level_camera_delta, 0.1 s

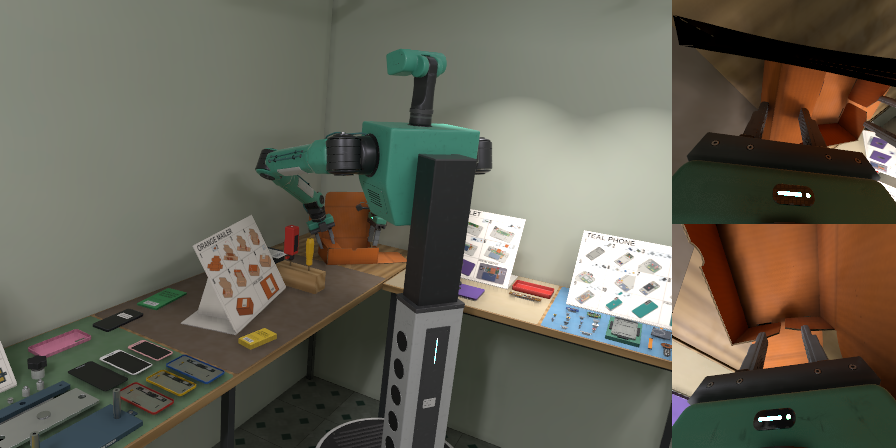R 217 720 2382, -10 99 -2, -28 -1 96, 50. L 13 728 2325, 33 93 14, 90 -36 26, 45. Base. Camera 801, 2 26 96, 100 -7 0

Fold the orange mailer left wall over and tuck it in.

R501503500499500499502 L502519508509496540497 B500500500
